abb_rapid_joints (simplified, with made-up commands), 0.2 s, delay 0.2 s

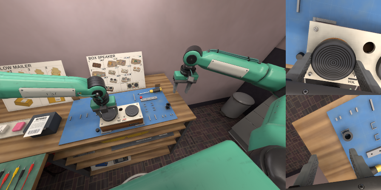R joints 95 73 -87 119 95 -96 -114, 479 -374 183, 0 0 -100, 34 94 0, 59. L joints 107 24 -113 113 -86 68 81, 508 51 106, 8 -1 -100, -7 -100 0, 80. Torso joints 580. Base. Camera 133 -28 574, 68 -23 -70, -32 -95 0
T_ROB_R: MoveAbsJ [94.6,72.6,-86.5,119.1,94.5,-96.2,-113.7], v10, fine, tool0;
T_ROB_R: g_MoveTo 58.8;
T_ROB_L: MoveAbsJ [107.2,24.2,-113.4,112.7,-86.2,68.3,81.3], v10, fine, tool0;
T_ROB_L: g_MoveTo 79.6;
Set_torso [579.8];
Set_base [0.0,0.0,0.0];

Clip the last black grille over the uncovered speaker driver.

T_ROB_L: MoveAbsJ [106.8,24.2,-113.7,112.4,-86.7,68.0,81.3], v10, fine, tool0;
T_ROB_L: g_MoveTo 69.8;
